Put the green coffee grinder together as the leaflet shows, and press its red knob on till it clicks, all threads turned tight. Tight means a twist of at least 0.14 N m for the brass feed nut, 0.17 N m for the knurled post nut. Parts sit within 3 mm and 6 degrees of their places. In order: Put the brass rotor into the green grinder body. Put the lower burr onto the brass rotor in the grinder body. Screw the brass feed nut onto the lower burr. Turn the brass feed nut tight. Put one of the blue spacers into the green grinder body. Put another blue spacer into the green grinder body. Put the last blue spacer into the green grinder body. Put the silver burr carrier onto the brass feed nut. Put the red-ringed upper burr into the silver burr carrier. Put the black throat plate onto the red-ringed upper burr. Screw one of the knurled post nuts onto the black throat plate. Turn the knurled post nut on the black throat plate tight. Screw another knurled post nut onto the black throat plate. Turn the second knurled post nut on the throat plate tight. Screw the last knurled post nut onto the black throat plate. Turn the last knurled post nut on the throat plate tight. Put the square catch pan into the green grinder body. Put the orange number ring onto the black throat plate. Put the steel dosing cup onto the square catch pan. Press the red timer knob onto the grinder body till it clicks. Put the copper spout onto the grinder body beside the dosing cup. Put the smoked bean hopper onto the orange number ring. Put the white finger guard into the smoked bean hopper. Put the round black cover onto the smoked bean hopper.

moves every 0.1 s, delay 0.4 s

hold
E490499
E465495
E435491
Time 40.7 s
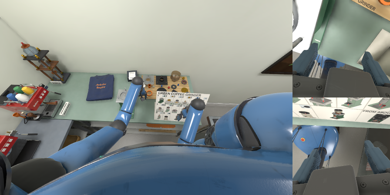C558 R575686317500600500598500519094e547652247 L486686360500600500598500519094e461638284 E489559

E413487
E410487
E429490
hold
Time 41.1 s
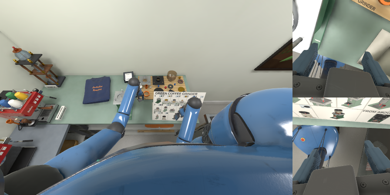C558 R564686325500600500595500531094e545652252 L470686357500600500595500531094e455638279 E482558

hold
hold
hold
hold
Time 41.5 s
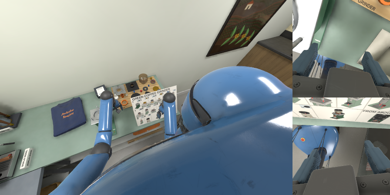C555 R532687340500600500580500560094e537653265 L433687339500600500580500560094e443639261 E463555

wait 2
R506497505501496500500 L495497490500498501500
R514493512503492499500 L488494479499496501500
R521490518505489499500 L480492469499495502500
R526488522506485498500 L474491462500494503500
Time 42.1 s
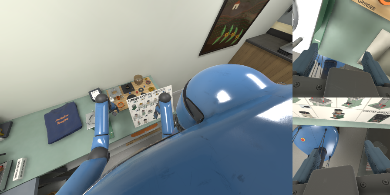C555 R530687341500600500578500562094e536653265 L430687338500600500579500562094e443639260 E462555

R528486525506484497500 L470492459500493503500
R528486525505484497500 L469494459501494503500
R527486525505483497500 L468496461502494503500
R527486526505483497460 L467497462502494503500
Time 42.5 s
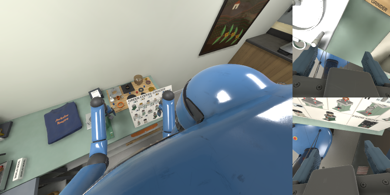C555 R538683348501600506566495575094e535654270 L422684325497600500574502568094e442645250 E462555

R527487527504484496460 L466497462503494503500
R526488527504483496460 L466497462503493503500
R524488527504483496500 L466496462502493503500
R522488528503483496500 L466496462502494502500
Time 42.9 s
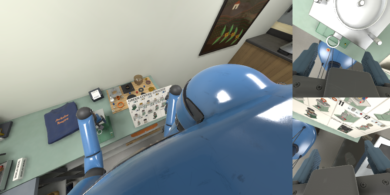C555 R550677360502599515545486588094e536654281 L408681307493600502567503574094e440650236 E462555

R520490529502483497460 L467495461501494502500
R517492530501483497470 L467494461500494502500
R514493530499483497500 L468495462500494501500
R511494530498483497500 L468495461500494502500
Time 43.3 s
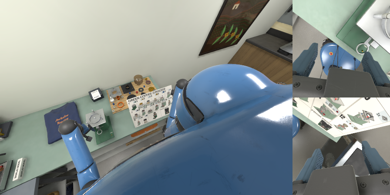C555 R561672372503598520520480596068e540653293 L393680290489599506559501581094e441652226 E462555

R507496531497483498500 L468496460501494503500
R503498531496483499500 L469498459502493504500
R500500530495484500500 L471501458503493506500
R497500528495484501500 L475504457503494508500
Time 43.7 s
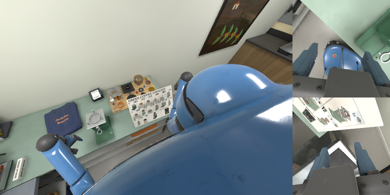C555 R568669386501598520493481598043e545648307 L379677273486599506551502586094e440653220 E462555

R495501527494484501500 L489508459504494509500
R495502526493485502500 L505511464505495508500
R494503525493485503500 L513509476503497506500
R493505524493485504500 L513505488501498504500
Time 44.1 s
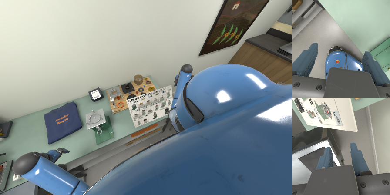C555 R568669399497599512468488594038e549641322 L366678254478597509542501591094e444654214 E462555

R493511522493486504500 L508503496
R493516518493487504500
R494516511495490503500
R497513504497494502500
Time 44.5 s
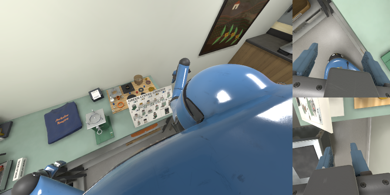C555 R565670411491600498446496584038e550631337 L370681243468594512537500593094e458654208 E462555

R500507500499497501500
hold
R501500499
hold
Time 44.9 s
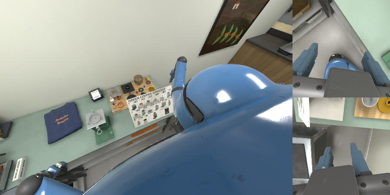C555 R563677416487598488434501575038e552621345 L371682242468594512537501593094e460654207 E462555

hold
B499497504
B497491512
B494484520
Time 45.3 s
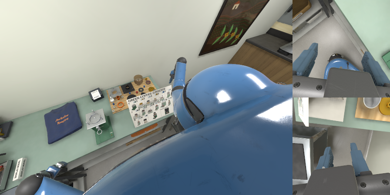C555 R563678416487598488433500575038e551621345 L371682243468594512537501593094e459654207 E462555

B492478527
L503498500 B490472534
B489467541
B488463545
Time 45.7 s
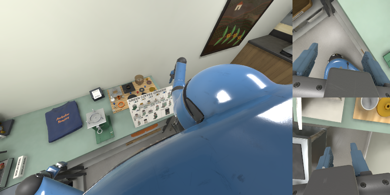C555 R563677416487599488433500575038e553622346 L371682243468594512537500593094e461654207 E462555

B488461549
B487458553
B487457554
B486457554
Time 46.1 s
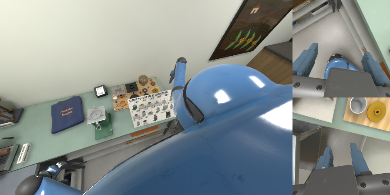C555 R563678416487598488433500575038e551622346 L370682242468594512537500593094e459654207 E462555

B487458553
B487459551
B488462548
B489466543
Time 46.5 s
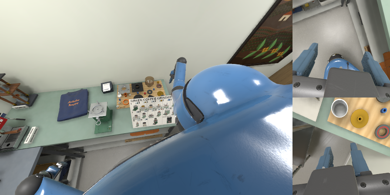C555 R563678416487598488433500575038e552622345 L371682242468594512537500593094e459654207 E462555

B490471538
B492476531
B493481524
B495487516
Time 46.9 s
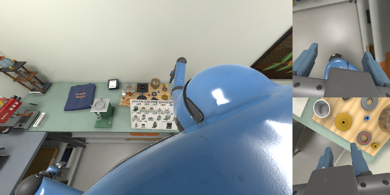C555 R562678416487598488433500575038e551621345 L370682242468594512537501593094e458654207 E462555

B498494508
hold
hold
hold
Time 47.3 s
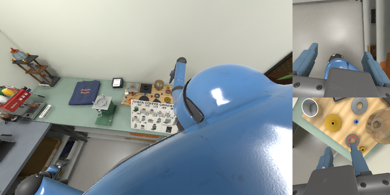C555 R563678416487598488433500575038e551621345 L370682242468594512537501593094e459654207 E462555

hold
hold
hold
hold
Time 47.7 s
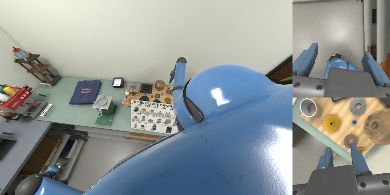C555 R563678416487598488433500575038e552621345 L371682242468594512537501593094e460654207 E462555

hold
hold
R497500490498499500500
R496503479496499500500
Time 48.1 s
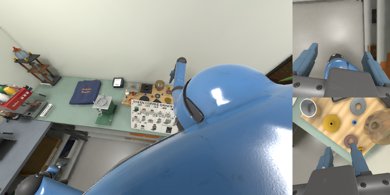C555 R563678416487598488433500575038e551622345 L370682242468594512537501593094e459654207 E462555

R495511470495498501500
R493520466495497501500
R494532473498497500500
R496541485501497500500
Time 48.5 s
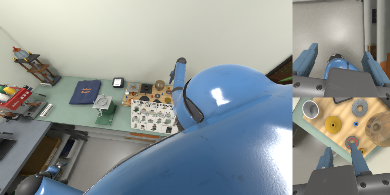C555 R562678412487598485433502574038e551625342 L371682242468594512537501593094e459654207 E462555

R498545494503497500500
R500545501504498500500
R500542503504499500500
R500536502503499500500
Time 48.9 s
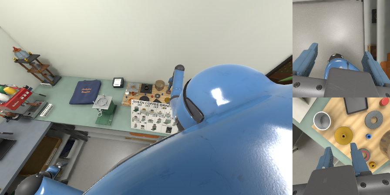C555 R559692401487598482429504571038e549634334 L371682242468594512537501593094e459654207 E462555

R500526500
R500515500
R500507500
R500503500
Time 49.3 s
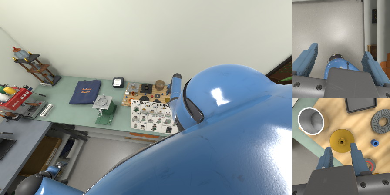C555 R559710401488598486428501569038e549634333 L371682242468594512537501593094e459654207 E462555

hold
hold
hold
R500506499
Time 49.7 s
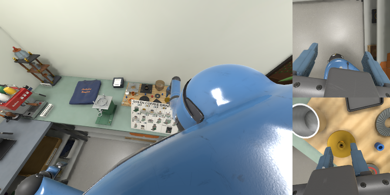C555 R559715401488598487428500569038e549632335 L371682242468594512537501593094e459654207 E462555

R499513498
R499516499501500500500
R499515499
R500511499
R500507500
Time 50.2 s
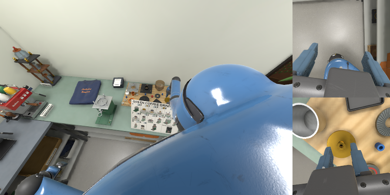C555 R559717401488598487428500569038e549632336 L371682242468594512537501593094e459654207 E462555

R500503500
hold
R500500499500500499472
hold
